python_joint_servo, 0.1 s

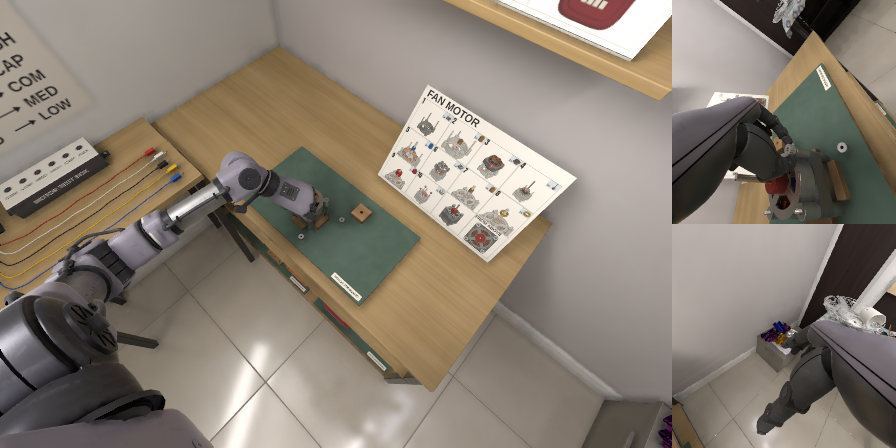R joints -3 7 135 -21 -100 67, 403 -362 246, 31 13 -94, 39 -92 0, 96, tips 15 -12 123, 26 105 124, 5 106 125, -16 106 122, -40 102 103. L joints -6 44 104 79 -60 -79, 451 377 104, 37 -1 -93, -27 96 -12, 6, tips 14 -33 124, 22 -63 126, 5 -45 63, -12 -43 56, -28 -39 51. Torso joints 480. Base. Head 43 63. Camera 206 43 834, 33 31 -89, 68 -73 0
right.servo_j([-0.052, 0.123, 2.349, -0.369, -1.749, 1.163])
right.gripper.move(0.096)
right.move_thumb(0.015, -0.012, 0.123)
right.move_index(0.026, 0.105, 0.124)
right.move_middle(0.005, 0.106, 0.125)
right.move_ring(-0.016, 0.106, 0.122)
right.move_little(-0.040, 0.102, 0.103)
left.servo_j([-0.104, 0.773, 1.809, 1.385, -1.049, -1.381])
left.gripper.move(0.006)
left.move_thumb(0.014, -0.033, 0.124)
left.move_index(0.022, -0.063, 0.126)
left.move_middle(0.005, -0.045, 0.063)
left.move_ring(-0.012, -0.043, 0.056)
left.move_little(-0.028, -0.039, 0.051)
torso.move(0.480)
base.move(0.000, 0.000, 0.000)
head.move(0.754, 1.101)

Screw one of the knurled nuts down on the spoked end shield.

right.servo_j([-0.051, 0.125, 2.350, -0.369, -1.749, 1.164])
left.servo_j([-0.232, 0.684, 1.958, 0.949, -0.842, -0.872])
left.gripper.move(0.010)
left.move_thumb(0.015, -0.030, 0.124)
left.move_index(0.022, -0.064, 0.125)
left.move_ring(-0.012, -0.043, 0.055)
left.move_little(-0.028, -0.040, 0.051)
